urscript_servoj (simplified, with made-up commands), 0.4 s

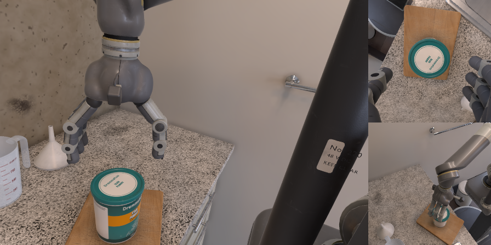R joints -55 10 45 104 -30 81 -42, 21 468 240, 0 0 -100, -50 87 0, 129, tips 0 -78 176, 30 75 178, 0 75 178, -30 75 178. Torso joints 770. Camera -310 212 494, 85 33 -41, 41 -90 13
servoj([-0.9521, 0.1722, 0.7777, 1.8207, -0.5321, 1.4156, -0.7308])
rq_move(38)
set_thumb([0.000, -0.078, 0.176])
set_index([0.030, 0.075, 0.178])
set_middle([0.000, 0.075, 0.178])
set_ring([-0.030, 0.075, 0.178])
set_torso([0.770])

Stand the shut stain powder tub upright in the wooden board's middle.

servoj([-0.9540, 0.1742, 0.7778, 1.8113, -0.5380, 1.4302, -0.7337])
set_index([0.030, 0.076, 0.178])
